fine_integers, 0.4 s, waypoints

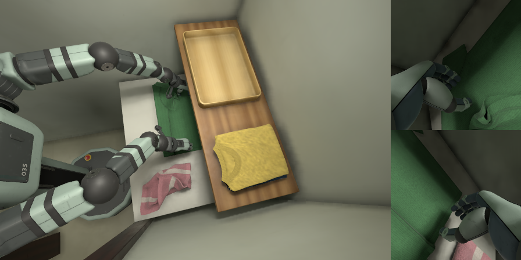R 598 54 65, -1 0 -100, 100 7 -1, 37, tips 13 14 104, 17 64 105, 3 64 105, -10 64 102. L 652 354 39, -1 0 -100, -100 -6 1, 37, tips 13 -14 105, 18 -64 105, 3 -64 105, -11 -64 102. Base. Camera 545 -157 965, 14 30 -94, 98 -14 10
59808,5440,6470,-21390,-23000,108,3712,1288,1433,10438,1749,6419,10488,324,6391,10485,-1020,6398,10206,65221,35443,3869,22807,-21573,-107,3703,1251,-1432,10461,1753,-6409,10517,335,-6383,10510,-1056,-6435,10211,0,0,0

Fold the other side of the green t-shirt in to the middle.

61468,5551,7172,-21388,-23012,99,3712,1276,1447,10439,1753,6409,10485,350,6445,10492,-1007,6378,10192,65511,35727,6986,22812,-21580,-112,3703,1247,-1427,10460,1719,-6476,10502,342,-6406,10491,-1064,-6468,10196,-22,-25,-1
